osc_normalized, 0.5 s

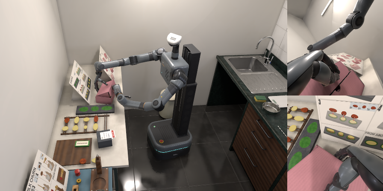R 699 -195 103, -47 58 -67, 75 -14 -64, 96, tips 17 -13 122, 29 106 123, 6 107 124, -18 107 121. L 573 -135 113, 10 -81 -58, -8 57 -82, 0, tips 17 -40 123, 24 -51 125, 6 -50 124, -13 -49 120. Base. Camera 884 1717 1475, -24 -75 -61, -96 29 3

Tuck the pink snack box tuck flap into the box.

[-0.012, 0.006, -0.013, -0.035, -0.084, -0.013, -1.00, 0.000, 0.000, 0.000, 0.000, 0.000, 0.000, 0.000, 0.000, 0.000, 0.000, 0.000, 0.000, 0.032, -0.010, -0.005, 0.000, 0.000, 0.000, 1.00, 0.000, 0.000, 0.000, 0.000, 0.000, 0.000, 0.000, 0.000, 0.000, 0.000, 0.000, 0.000, 0.000, 0.000, 0.000]
